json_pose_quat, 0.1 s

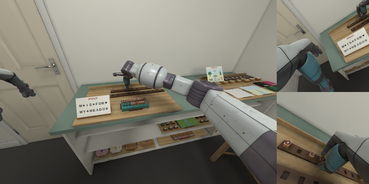R 1008 -126 853, 9 -2 -100, 98 -16 9, 13, tips 21 35 153, 23 82 155, 8 54 93. L 637 333 1045, 0 0 -100, -100 0 0, 119, tips 22 14 152, 30 -130 154, 6 -130 154. Base. Head -16 31. Camera 265 -24 1252, 82 -23 -52, -27 -96 0
{"right": {"position": [1.008, -0.126, 0.853], "rotation": [0.037, 0.760, 0.649, 0.029], "gripper": 0.013, "thumb": [0.021, 0.035, 0.153], "index": [0.023, 0.082, 0.155], "middle": [0.008, 0.054, 0.093]}, "left": {"position": [0.637, 0.333, 1.045], "rotation": [0.000, 0.707, -0.707, 0.000], "gripper": 0.119, "thumb": [0.022, 0.014, 0.152], "index": [0.030, -0.130, 0.154], "middle": [0.006, -0.130, 0.154]}, "base": [0.000, 0.000, 0.000], "head": [-0.272, 0.546]}

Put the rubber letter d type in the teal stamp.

{"right": {"position": [1.008, -0.127, 0.853], "rotation": [0.037, 0.760, 0.649, 0.030], "gripper": 0.012, "thumb": [0.021, 0.036, 0.153], "index": [0.023, 0.080, 0.155], "middle": [0.008, 0.054, 0.092]}, "head": [-0.270, 0.546]}
